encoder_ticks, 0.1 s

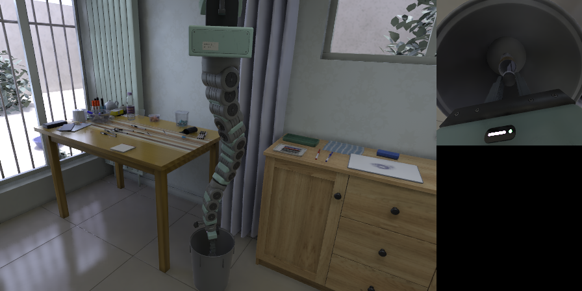R joints -129 -9 8 13 28 -11 -173, 233 10 237, 6 -9 -99, 97 23 4, 30. Torso joints 153. Base. Camera -1047 -15 1333, 94 1 -34, 2 -100 4
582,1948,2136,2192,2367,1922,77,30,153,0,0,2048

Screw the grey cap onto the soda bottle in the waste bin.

502,1936,2127,2185,2445,1966,73,0,153,0,0,2048
